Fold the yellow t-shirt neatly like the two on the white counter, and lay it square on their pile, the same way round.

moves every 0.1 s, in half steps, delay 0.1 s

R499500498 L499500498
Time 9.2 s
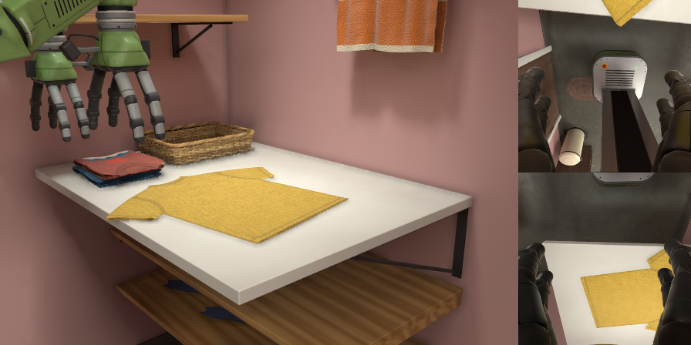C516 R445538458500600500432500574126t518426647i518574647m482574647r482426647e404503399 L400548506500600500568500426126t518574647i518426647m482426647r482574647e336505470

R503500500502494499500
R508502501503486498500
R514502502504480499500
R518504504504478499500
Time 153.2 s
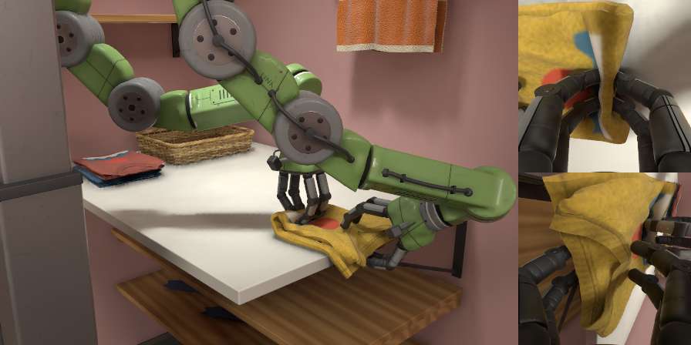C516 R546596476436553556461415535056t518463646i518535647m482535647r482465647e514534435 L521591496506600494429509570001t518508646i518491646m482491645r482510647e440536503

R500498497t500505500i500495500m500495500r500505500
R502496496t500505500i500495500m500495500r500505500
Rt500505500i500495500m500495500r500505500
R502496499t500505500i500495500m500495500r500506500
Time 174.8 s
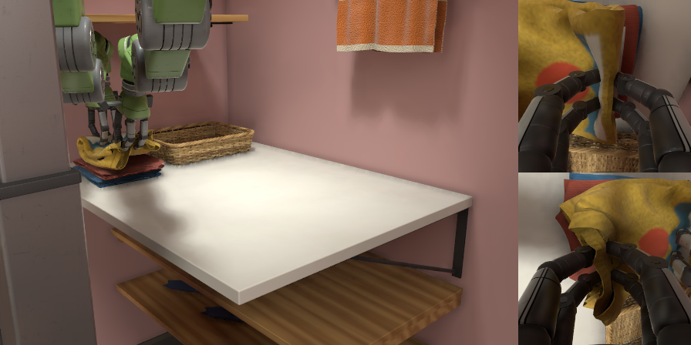C516 R415573584479595525439467572000t518491648i518507648m482513647r482494648e453517495 L393576611504600496433505574001t518508646i518491646m482491645r482510647e403527538

hold
R500498497
hold
R500502497 L499500496
R500508497 L500502497
R502510496 L500504497
R503510498 L499506498
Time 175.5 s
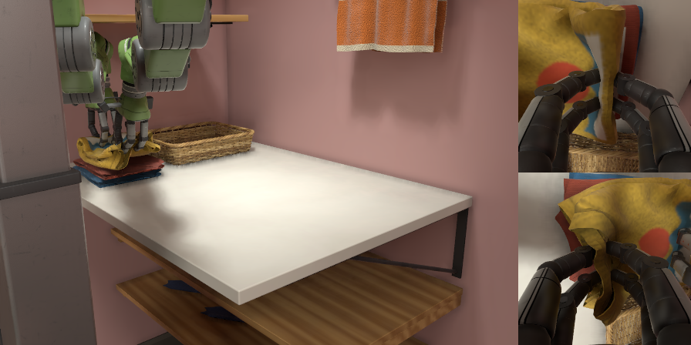C516 R415575584479595525439468572000t518491648i518507648m482513647r482494648e454517495 L393577611504600496433505574001t518508646i518491646m482491645r482510647e403528538

R500512497 L498506497
R500514497 L499506498
R500514497 L500506497
R502516496 L500508497500502500500
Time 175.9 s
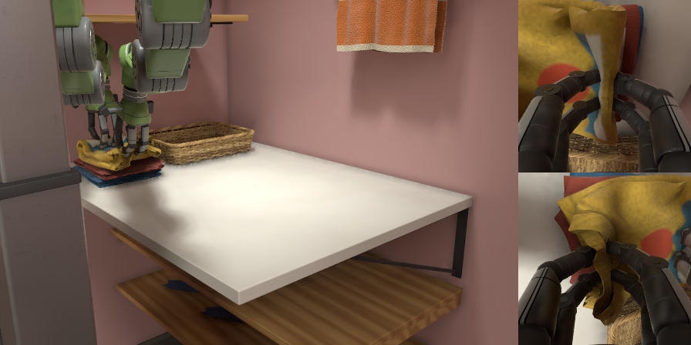C516 R415578584479595525439468572000t518491648i518507648m482513647r482494648e454517495 L392579611504600496433505574001t518508646i518491646m482491645r482510647e403529538

R502516496 L499508496
R502514496 L498508497
R500512497 L499508498
R500514497 L500508497
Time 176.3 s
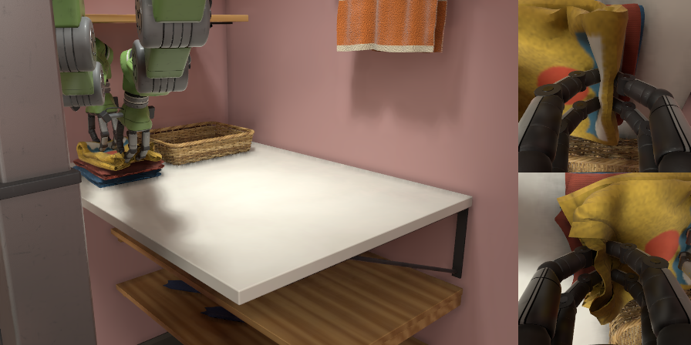C516 R416581584479595525439467572000t518491648i518507648m482513647r482494648e454517495 L392581611504600496434505575001t518508646i518491646m482491645r482510647e403529538

R500512497 L500506497
R502512496 L499506496
hold
hold
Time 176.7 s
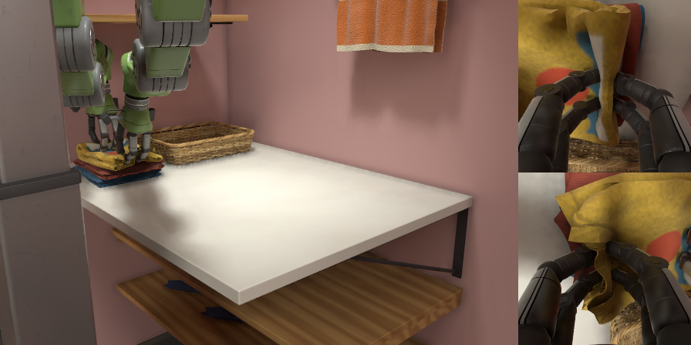C516 R416582584479594525439467572000t518491647i518507648m482513647r482494648e454517496 L392581610504600496434505575001t518508646i518491646m482491645r482510647e403530538

hold
R500502497499498498500t500525485i500463476m500464479r500536475
R499494496t500511492i500480487m500479489r500519487
R501492494t500489498i500509497m500505498r500491497
R501490494t500478500i500525500m500519500r500475499 L500502497
